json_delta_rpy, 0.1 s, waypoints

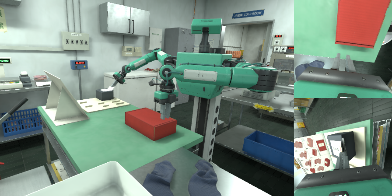R 317 -689 112, 70 -10 -70, -69 11 -71, 0. L 618 97 134, -1 0 -100, -98 20 0, 19. Base. Camera 1260 537 427, -73 -63 -26, -66 75 4

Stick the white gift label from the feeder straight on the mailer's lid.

{"right": {"position": {"x": 0.6, "y": -1.4, "z": 5.0}, "rotation": {"roll": -0.1, "pitch": 0.4, "yaw": -0.3}}, "left": {"position": {"x": -0.4, "y": 0.2, "z": 0.5}, "rotation": {"roll": 0.0, "pitch": -0.4, "yaw": 0.0}}, "base": {"forward": -0.1, "left": -0.1, "turn_left": -0.1}}
